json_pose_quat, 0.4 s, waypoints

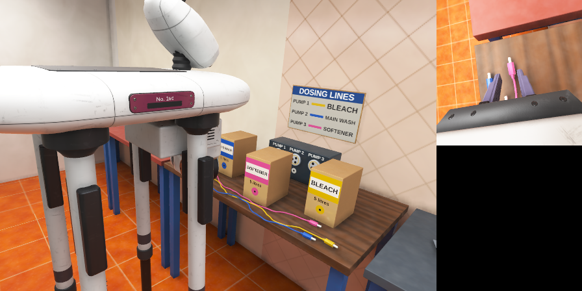R 655 614 63, -2 53 -85, 100 3 0, 34. Base. Camera -277 -638 624, 65 70 -30, 74 -67 5
{"arm": {"position": [0.655, 0.614, 0.063], "rotation": [0.199, -0.671, -0.688, -0.193], "gripper": 0.034}, "base": [0.000, 0.000, 0.000]}

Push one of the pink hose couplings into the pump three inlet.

{"arm": {"position": [0.659, 0.634, 0.019], "rotation": [0.198, -0.673, -0.685, -0.194]}}
